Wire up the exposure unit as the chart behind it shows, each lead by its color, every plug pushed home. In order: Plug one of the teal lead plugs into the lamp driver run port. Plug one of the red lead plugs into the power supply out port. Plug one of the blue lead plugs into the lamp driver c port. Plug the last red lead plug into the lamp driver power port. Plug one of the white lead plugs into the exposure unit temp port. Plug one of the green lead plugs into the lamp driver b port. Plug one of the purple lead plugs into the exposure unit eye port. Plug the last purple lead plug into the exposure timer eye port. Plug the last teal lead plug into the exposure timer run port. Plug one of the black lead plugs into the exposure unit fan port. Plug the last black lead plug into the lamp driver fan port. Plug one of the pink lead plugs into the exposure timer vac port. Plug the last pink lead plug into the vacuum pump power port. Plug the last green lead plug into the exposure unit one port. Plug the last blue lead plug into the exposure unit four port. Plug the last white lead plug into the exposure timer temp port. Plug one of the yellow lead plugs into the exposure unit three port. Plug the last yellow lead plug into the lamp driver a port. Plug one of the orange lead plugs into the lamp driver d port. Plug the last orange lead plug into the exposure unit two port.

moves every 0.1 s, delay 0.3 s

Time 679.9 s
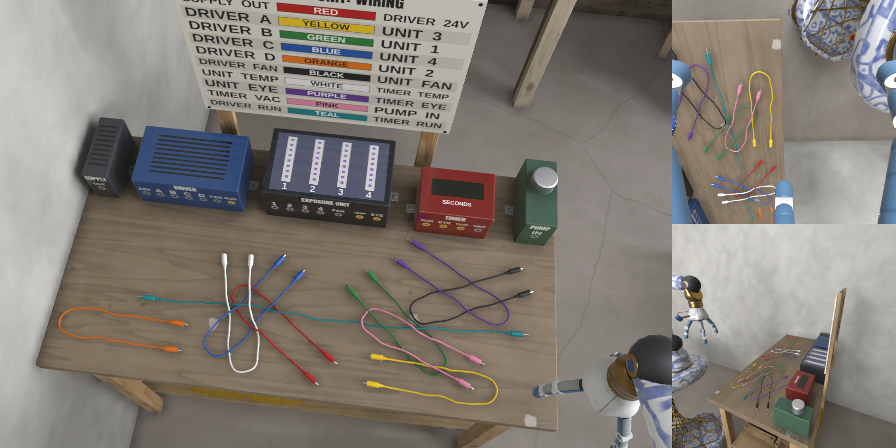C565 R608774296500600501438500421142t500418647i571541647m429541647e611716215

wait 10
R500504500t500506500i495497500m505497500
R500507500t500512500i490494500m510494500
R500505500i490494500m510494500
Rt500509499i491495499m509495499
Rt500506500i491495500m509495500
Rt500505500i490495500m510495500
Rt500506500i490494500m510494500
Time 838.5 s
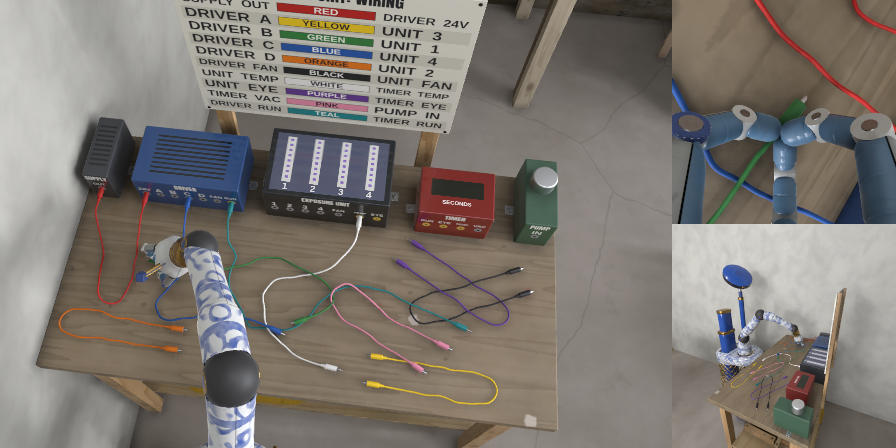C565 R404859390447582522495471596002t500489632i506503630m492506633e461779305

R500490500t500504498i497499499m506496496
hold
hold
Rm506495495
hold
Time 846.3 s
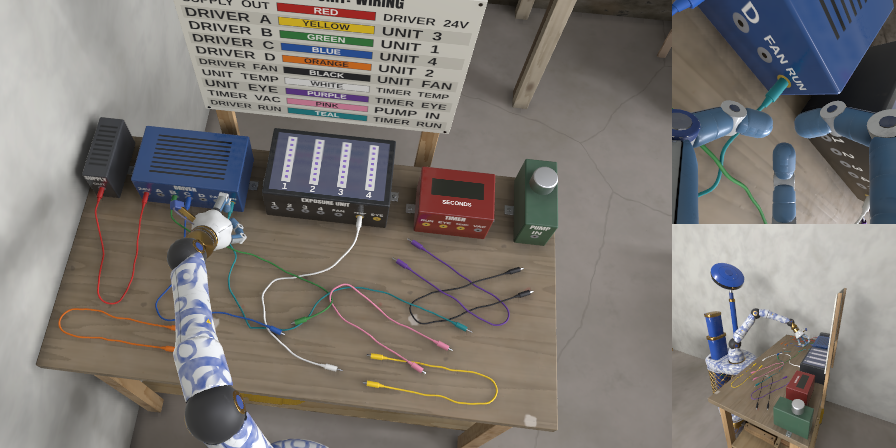C565 R443842411516571569592465515020t500482632i515509633m484509633e455779291

hold
R512500495497497501500t500497500i503502500m497502500
R526500490493494501500
R540500486489490502500t500497500i503502500
R548501483486486502500
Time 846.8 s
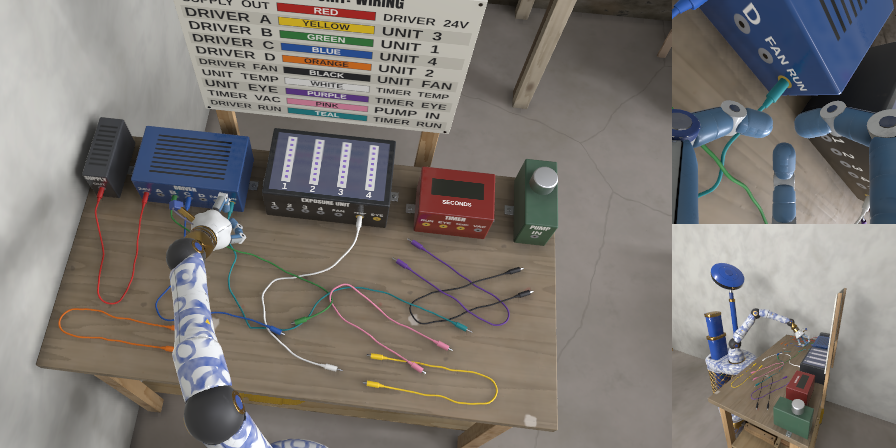C565 R447842409514573567592466519023t500480633i516509633m483510633e457778291

R554500481485483501500
R556500481486482501500
R558500484488482500500
R559500487491482500500
R560500490493482500500
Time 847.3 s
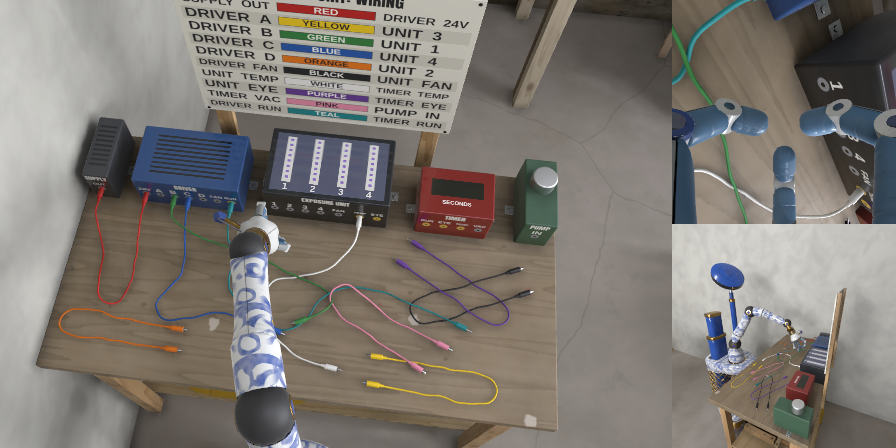C565 R474843399496587549582475551027t500478633i519511633m481511633e481770290

R561500492495482500500
R561500492497482500500
R561500492500483500500
R561501492502483501500
R560503491503482502500
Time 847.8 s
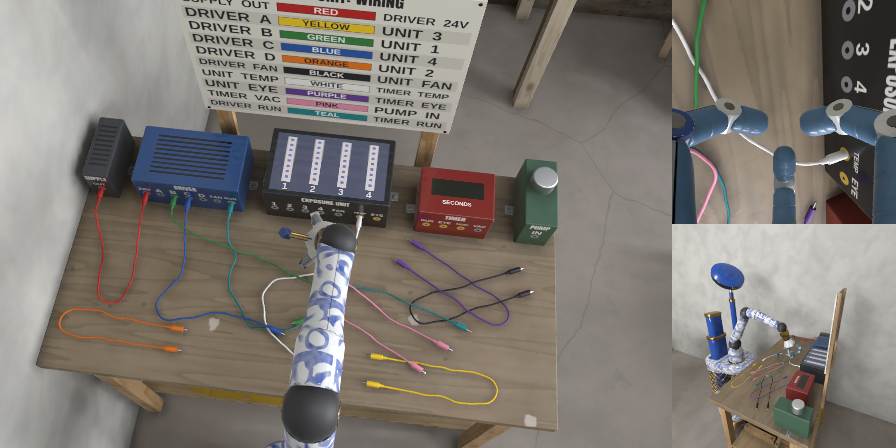C565 R507843393482591538559479578028t500478633i519511633m481511633e498770292

R559507490504482504500
R558512489505483505500
R554518489506484505500
R547522490506485506500
R532524493505489505500
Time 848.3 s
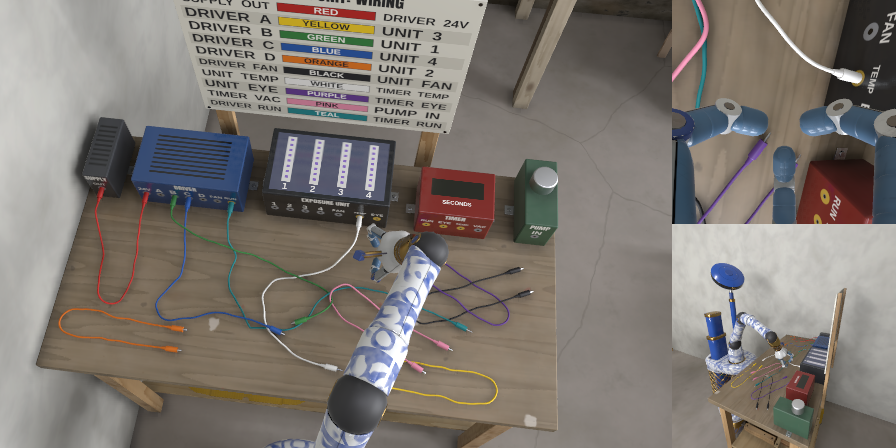C565 R539847387465587536532475591028t500478633i519511633m481511633e518777296

R517524496503494503500
R506515498
hold
hold
hold
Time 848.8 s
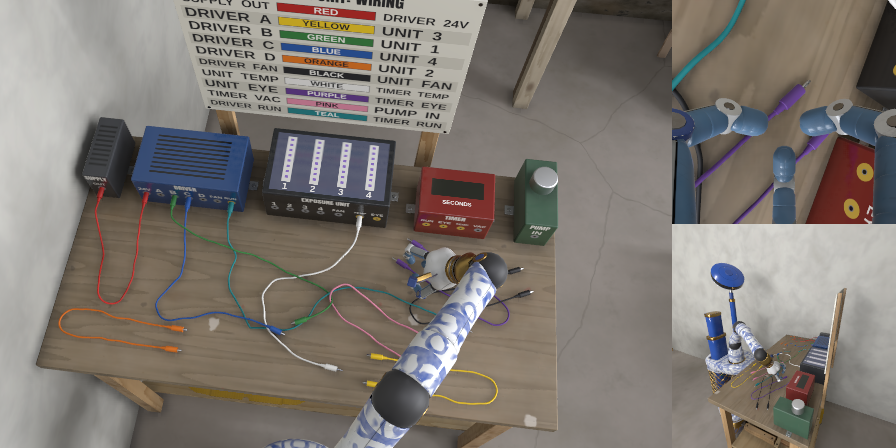C565 R551857384454582535520471594028t500478633i519511633m481511633e532788299

R495503504500499500500
R489506508
R488509509
R490510508500499500500
R493510505
R497509503t500504500i498498500m502498500
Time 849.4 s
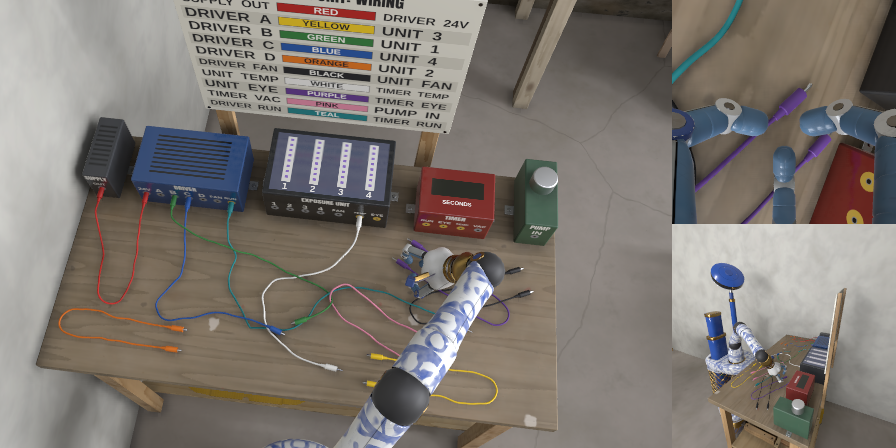C565 R548859387454582535520471594028t500478633i519511633m481511633e531789301

R499506501t500506500i496497500m504497500
Ri496497500m504497500
R500502500t500504500i495498500m504497500
R500502500t500503500i495498500m504497500
R499503500t500503500i495498500m504497500
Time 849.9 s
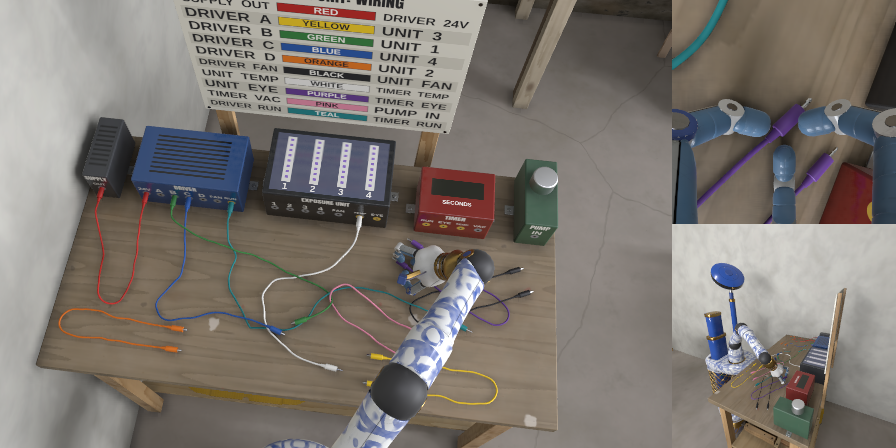C565 R546863389454582534519471594020t500483632i516509633m484510633e531790303

Rt500504500i495497500m504497500
Rt500504500i495497500m504497500
R500502500t500504500i500499500m504497500
Rt500501499i498498499m501499499
Rt500502497i496496496m504497496
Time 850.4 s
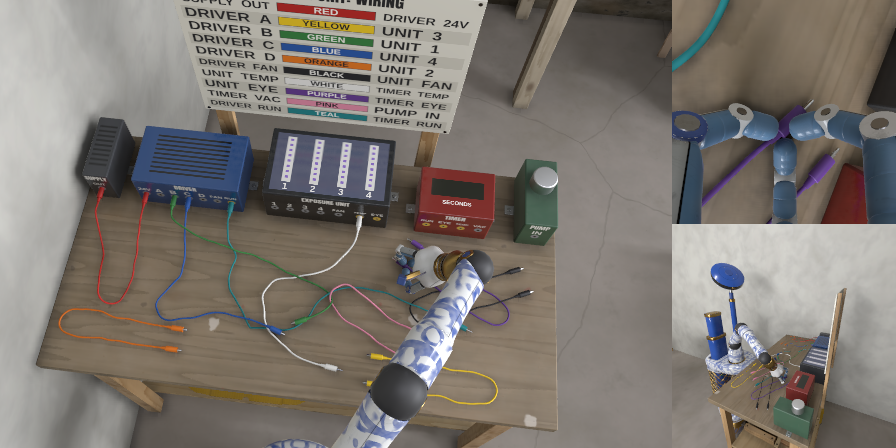C565 R546864389454582534519471594009t500487633i511507633m489507633e531790303

R500500501t500503497i494496496
R500497500
R500493500i497499499m504497497
R500490500t500503498
R500488500t500504498m505496497
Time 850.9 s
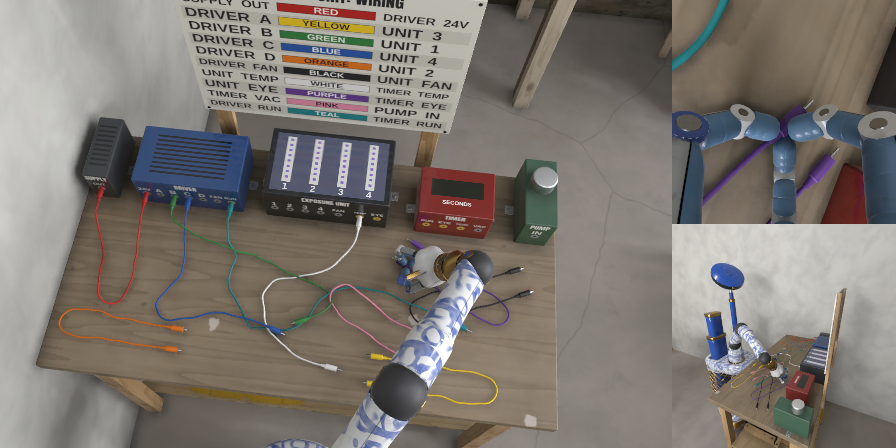C565 R546863389454582534519471594005t500488632i508504630m491506632e531790302

R500487500i500500501m504496497
R500485500
R500485500
R500491500
R500497500
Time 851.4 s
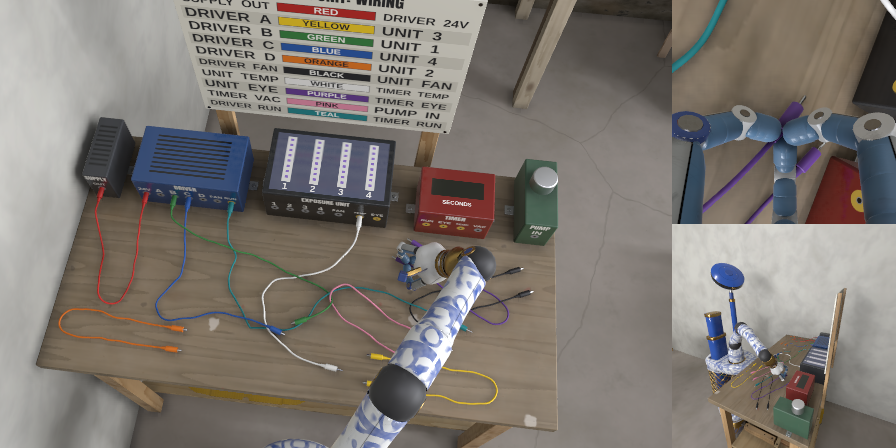C565 R546858389454582534519471594004t500489632i507504631m491506632e530788302

hold
Ri499500500m504495496
R499500500499501500500t500504497i498499500m505494495
R495498501497505498500t500505496i497499499m506493494
R491497502495510496500t500506497i494496496m507495495
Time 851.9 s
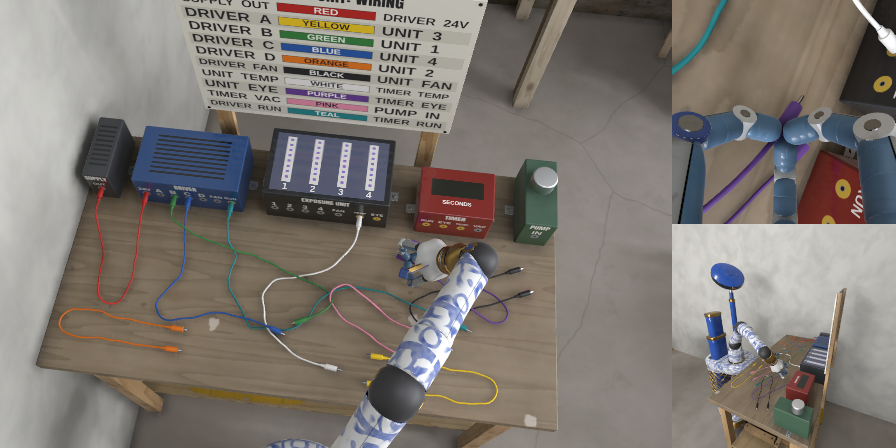C565 R546854389454582534519471594004t500489632i507504631m491506632e530788301

R488496502492516495500
R488496503490521495500
R487496503491525497500t500507496i495497496m509494494
R487496503493528499500t500507495i494496495m510493492
R487496503496529501500t500508494i493496494m511493491
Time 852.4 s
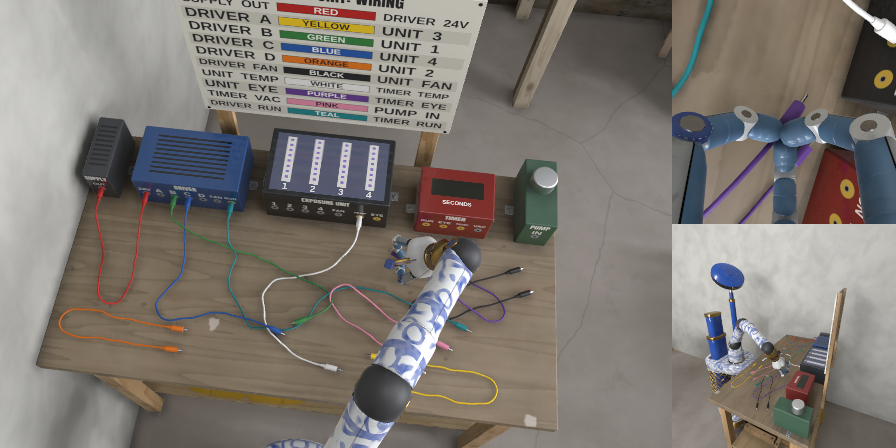C565 R541853390469589534544482588002t500490632i505503630m492506632e521782301

R486496504500529503500m511492491
R487497503506527506500
R488497502511526507500
R489498502516524507500
R489499503519521507500
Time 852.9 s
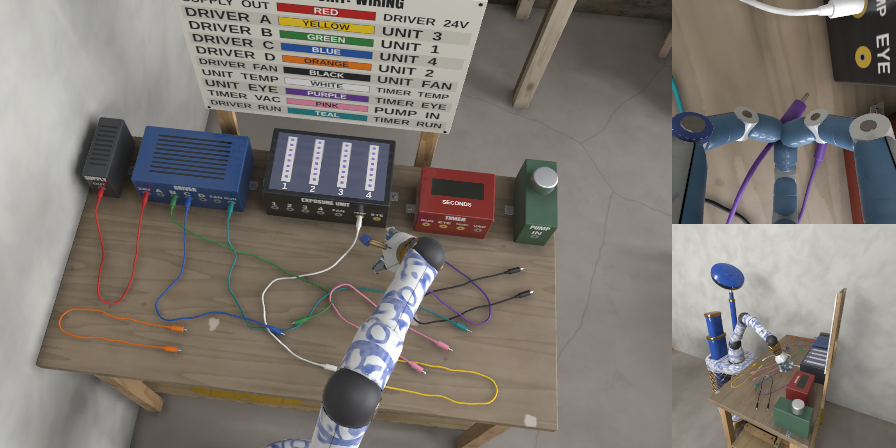C565 R535851392483588544581487557001t500490632i505503630m492506633e509774295

R492499503519517505500
R494499503517513503500
R495502504514510502500
R495506512508506501500
R495506516
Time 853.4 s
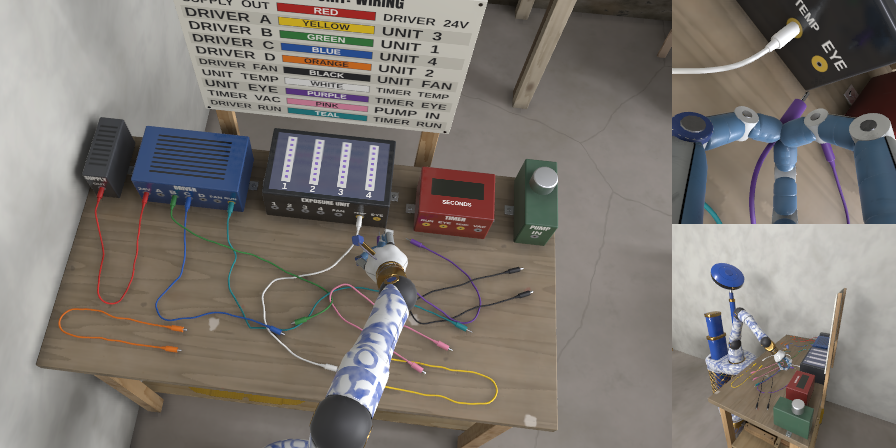C565 R530850395497565576597485517001t500490632i505503630m492506633e507768283

R496503511501500500500t500507495i493496496m510493492
Rt500506496i495498497m508494494
hold
hold
hold
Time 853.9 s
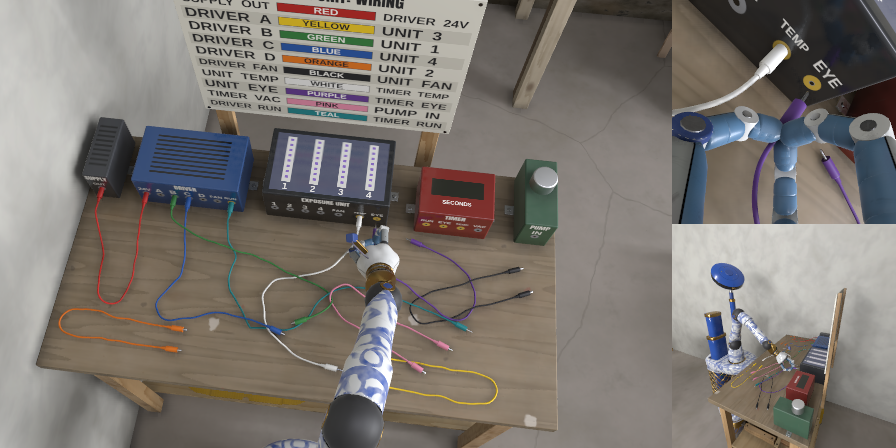C565 R528852400499561579598485512001t500490633i505503630m492506633e511769285

R500499500
R500498500
hold
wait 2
R499498505499500500500
R499498508497499501500
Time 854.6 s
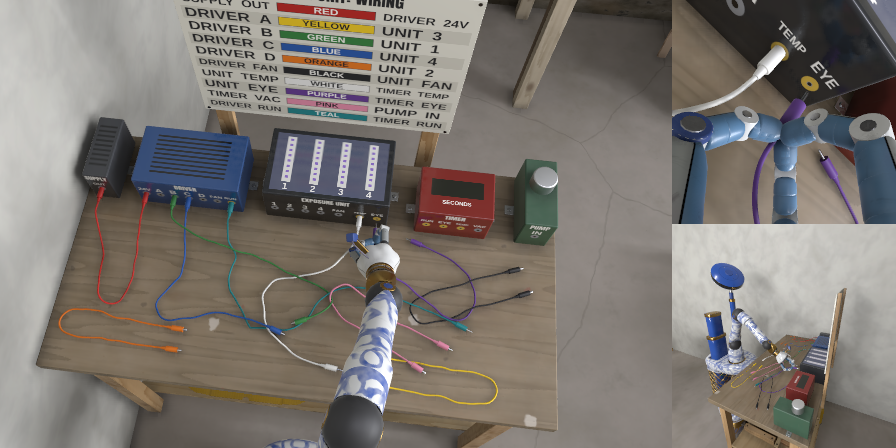C565 R528852400499561579598485513001t500490633i505503630m492506633e511769285

R501501508
R502504506499500500500
R502504504
R501501504
R501499504
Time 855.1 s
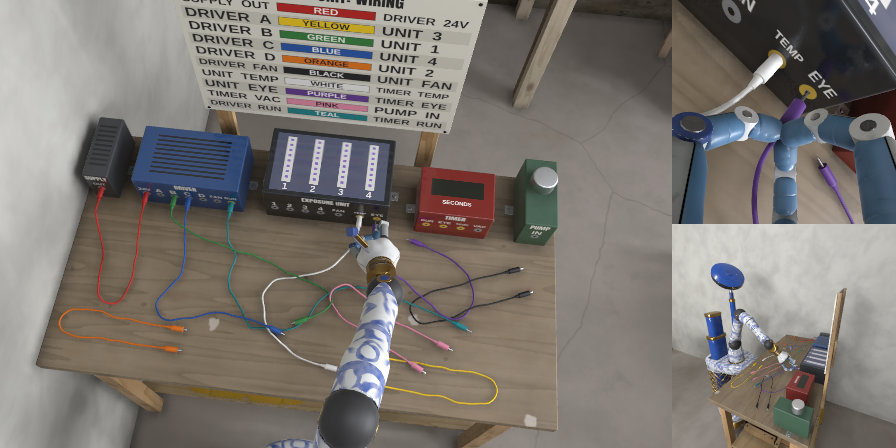C565 R528852403498563577598486514001t500490633i505503630m492506633e510771289

R500499503
R500499502i495497497
R500499502t500507495i494497496m510493492
Rt500508494i493496495
Rt500509494m511493491
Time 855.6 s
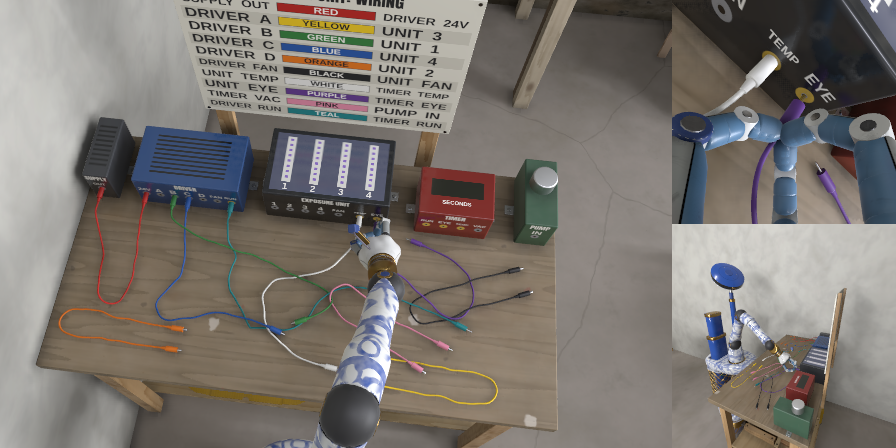C565 R529852405498564577598486514001t500490633i505503630m492506633e510771290

R500500502
R500500505
R500500508
R500500509
R501500509
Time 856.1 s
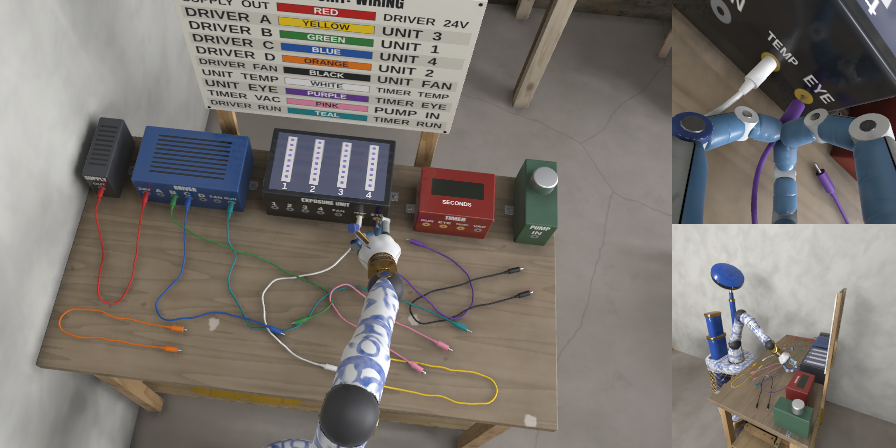C565 R529852405498564577598486514001t500490633i505503630m492506633e510771290

R501501511
R501501512
R501500509
R501500508
R501500505
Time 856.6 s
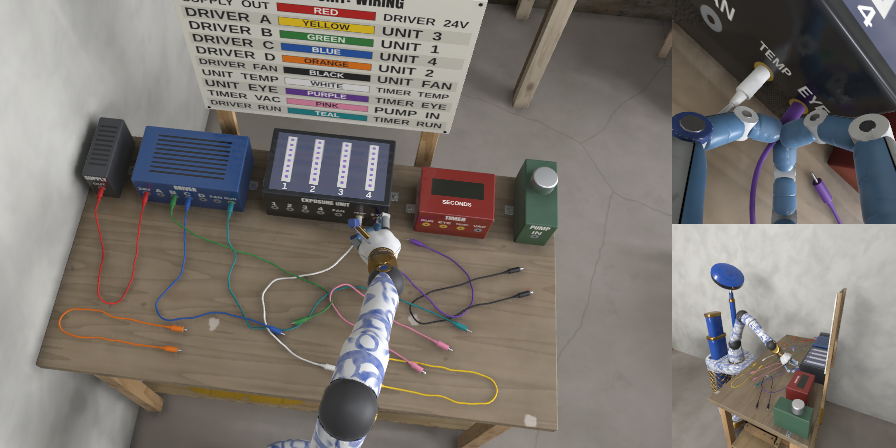C565 R529852408498564577598486514001t500490632i504503629m491506633e509773293

R500500502t500509495
R500500500t500506497i497498498m508495494
R500500499t500500499i504502501m501499497
R500500499t500495500i508505503m496502499
R499499498i509505503m495502500
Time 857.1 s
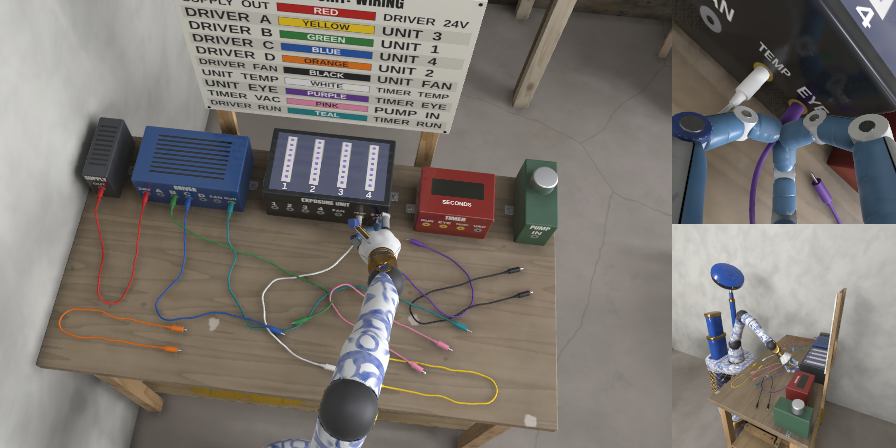C565 R529852407498564577598486514001t500490632i504503630m491506633e509772292

R499497495t500495501m495502501
R500494492
R500491487t500497500i504502500m497502500
R500486483m498501500
R499481480i502501500
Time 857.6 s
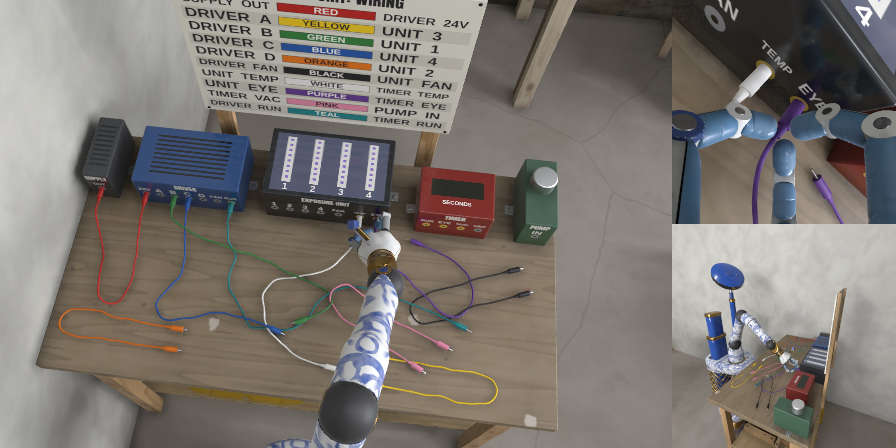C565 R529851405498563577598486514015t500484633i513508633m486508633e509771290

R499479479
R499486486
R500495495
hold
hold
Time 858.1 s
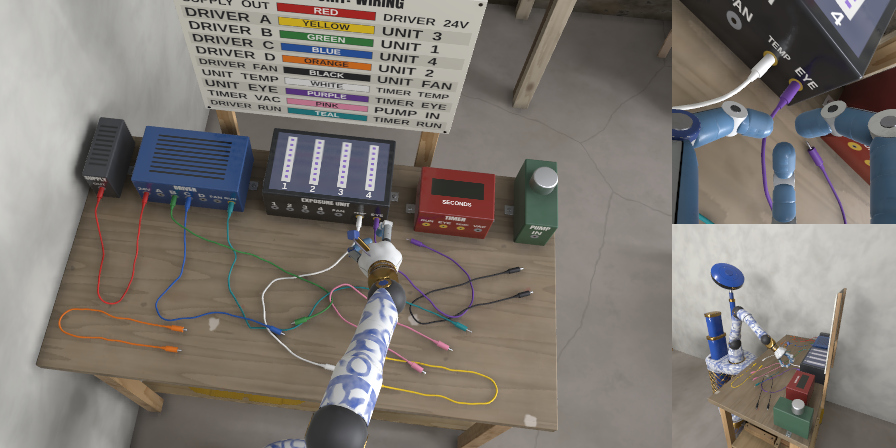C565 R528842396498563577598486514020t500482632i516509632m485509633e504766280

R505503498495496499500t500497500i502501500m498501500
R510506496489492498500t500496500i503502500m497502500
R514508495484487496500m497502500
R518508495482483495500
R524508497482479493500
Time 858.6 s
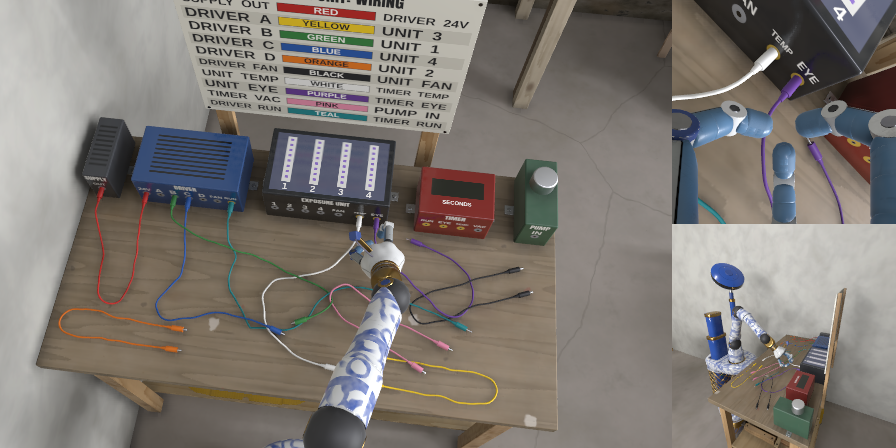C565 R530843395495569572597486521023t500480632i517510633m483510633e504767282

R527507501483476492500
R530506506488473493500
R532504510494471494500
R532503512501470496500
R531503512506471499500
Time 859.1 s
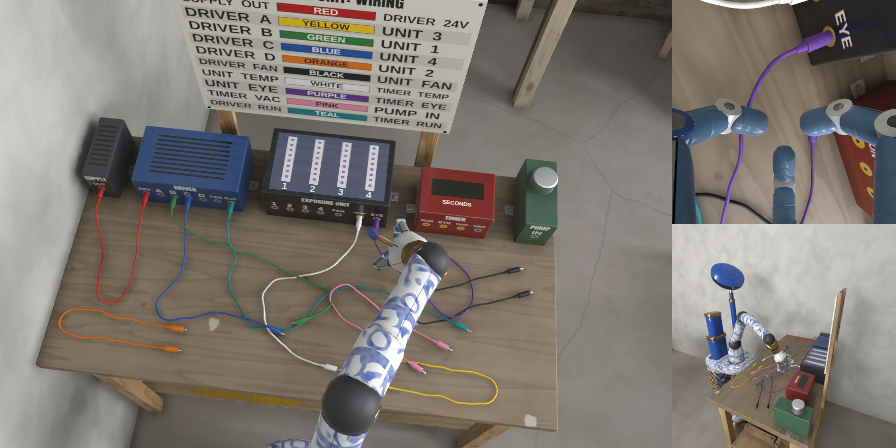C565 R545848394481590540573486567027t500478632i519511633m481511633e514778298

R530507509510473502500
R526512506512476504500
R516518503511483504500
R508521502508490503500
R502513501504495502500
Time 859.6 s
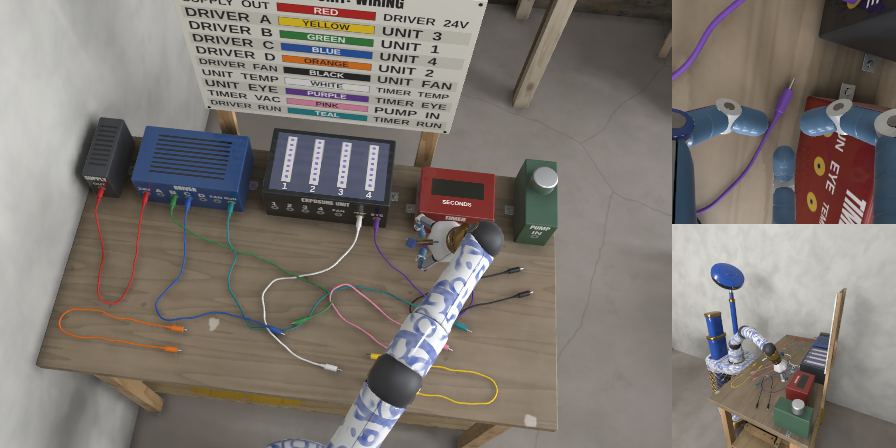C565 R559851398464586536535477591027t500478632i519511633m481511633e534800309

hold
hold
hold
R495503505
R490506509
R489508510500499500500
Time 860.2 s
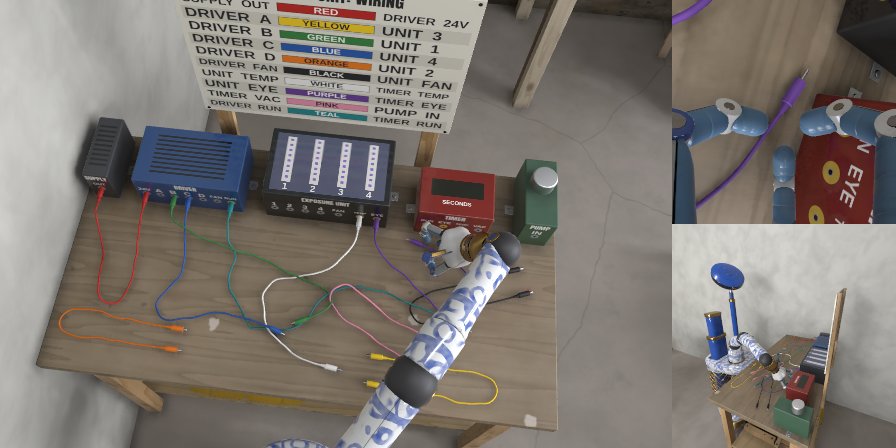C565 R561857398458582538527471592027t500478632i519511633m481511633e538805310

R490509508
R493510506
R496509503t500503500i498498500m502498500
R499506501t500506500i496497500m504497500
R500503500
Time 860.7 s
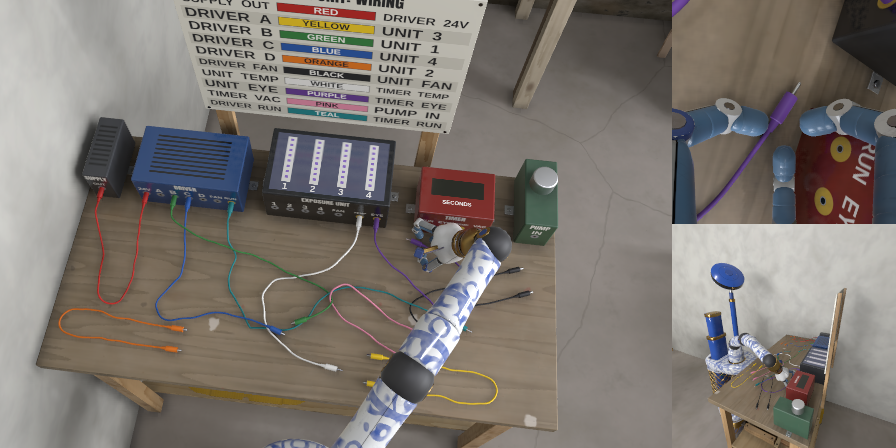C565 R556861402457582538526471592027t500478632i519511633m481511633e537807312

R500502500500499500500t500504500i496498500m504498500
R500502500500497500500t500503500i495498500m504497500
R499502500500496500500t500503500i496498500m504497500
R500502500500497500500t500504500i496498500m504497500
R500502500500498501500t500504500i496497500m504497500
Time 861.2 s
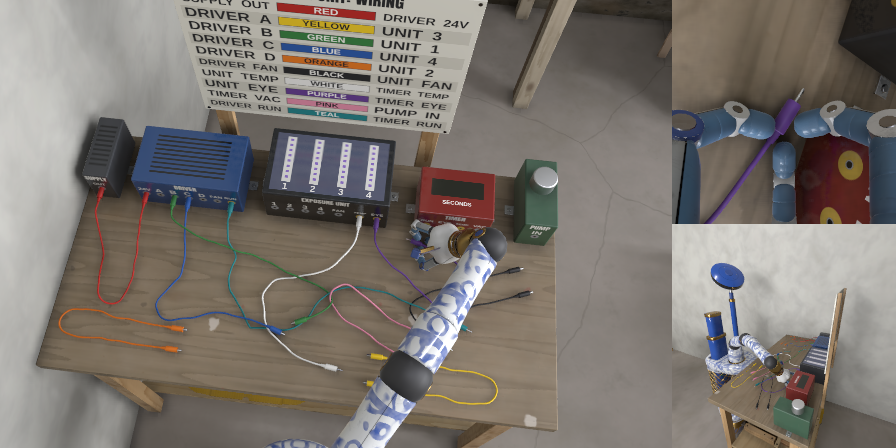C565 R556863403457582537524471593015t500485632i514508633m487508633e537808313

Rt500499500i499500500m504497500
Rt500501498i497498498m502499498
R499501501t500503497i495497496m503497496
R499499500
R500495500i496498498
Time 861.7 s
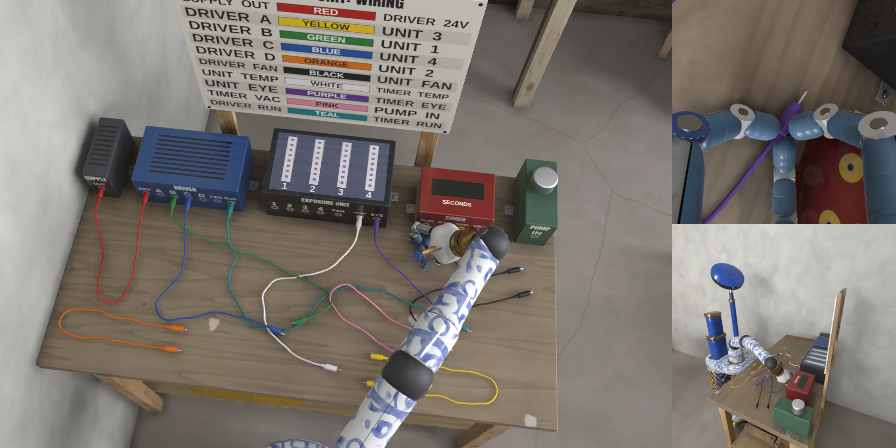C565 R556864403455582536522471593009t500487633i511506633m491506633e538810314

R500492499t500504498m504497497
R499490497t500504498i499500500
R499488495i499500500
R499487492t500501500m502498499
R499486488t500501499m502497498
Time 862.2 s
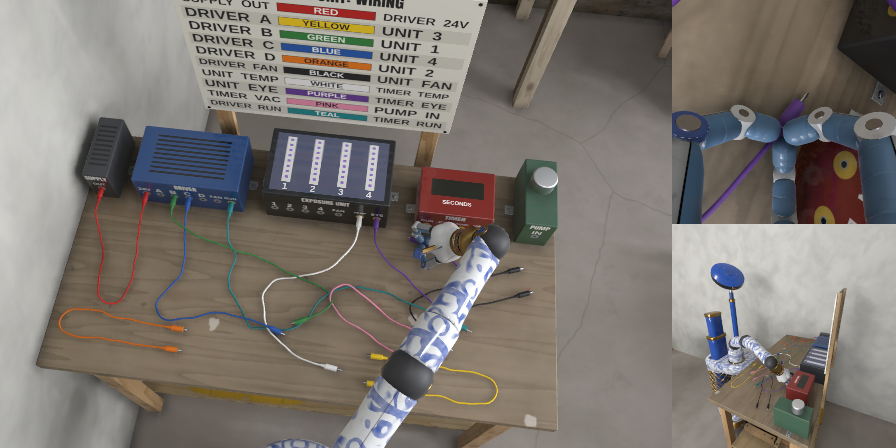C565 R555861402455582536522471593004t500489631i507504630m492505631e537809313

R499485487t500502499i499499500m503497498
R499490491t500501500i501500501m501498499
R499496497t500501499i500500501m502498498
Rt500502499i499500500m503497498
Rt500501499i500501500m501498498
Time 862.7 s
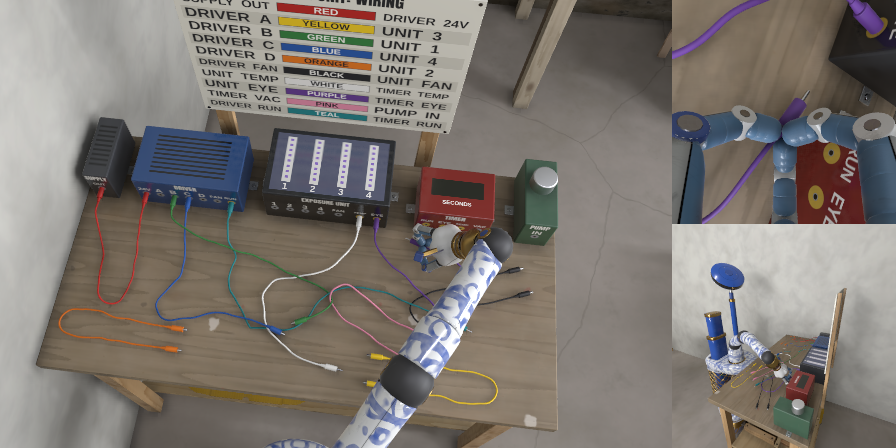C565 R555854397455582536522471593003t500489632i507504630m492506632e536800308

Rm502498498
Rt500502498i499500499m503497497
R502499499499502498500t500504498i497498498m505496496
R504498498497508496500
R505497497494515494500t500505498i496498498m506495496
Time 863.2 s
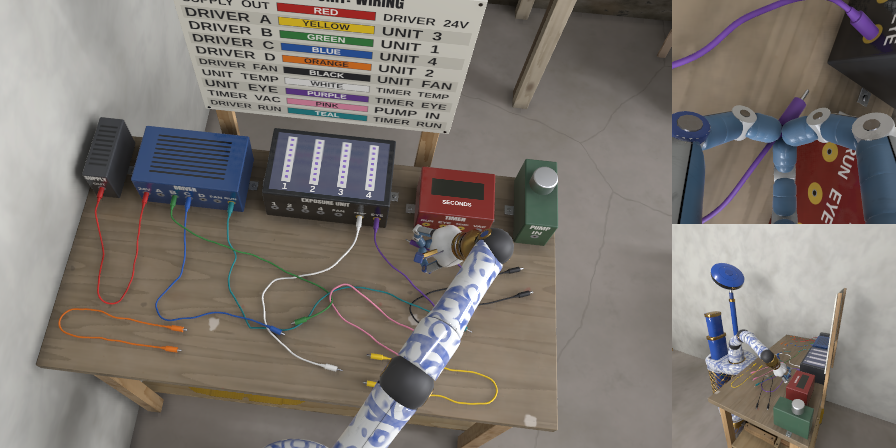C565 R555854397455582536522471593003t500489632i507504630m492506632e536800308

R504497497492521493500t500504498i497499499m505496496
R504497497492526494500t500505497i496498498m507495495
R505496496494530495500t500506496i495497497m508494494
R506496496498531498500t500507496i494497496m509494493
R505497496504531500500t500508495i493496495m510493492
